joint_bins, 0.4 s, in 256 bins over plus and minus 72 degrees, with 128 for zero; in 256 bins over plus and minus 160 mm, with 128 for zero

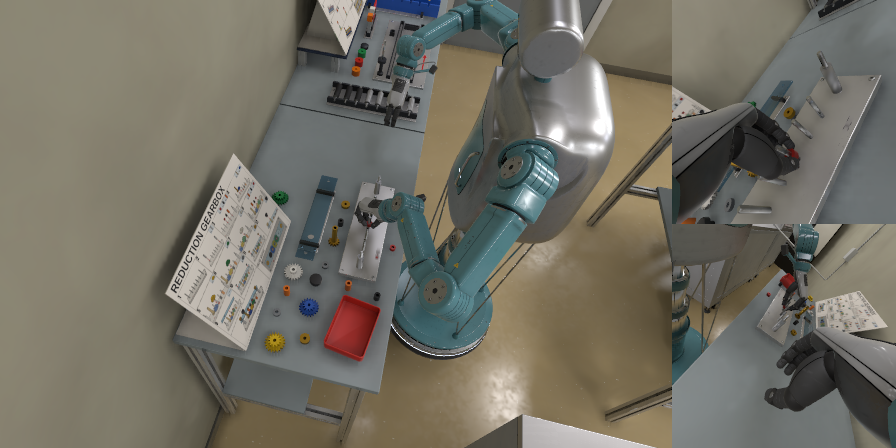R joints 57 69 -71 121 92 -52 -37, 351 -210 138, 0 0 -100, 18 98 0, 34, tips 15 22 124, 21 72 126, 4 71 125. L joints 35 54 -72 128 16 -59 55, 354 152 46, 0 -4 -100, -91 42 -2, 10, tips 15 -33 125, 22 -60 126, 4 -56 125. Torso joints 408. Base. Camera 329 953 1180, 9 -56 -82, -97 -23 5

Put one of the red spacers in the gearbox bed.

128 128 128 128 128 128 128 91 128 128 128 128 128 128 128 128 128 126 127 128 125 125 130 128 0 128 128 128 128 128 128 128 128 128 128 128 128 128
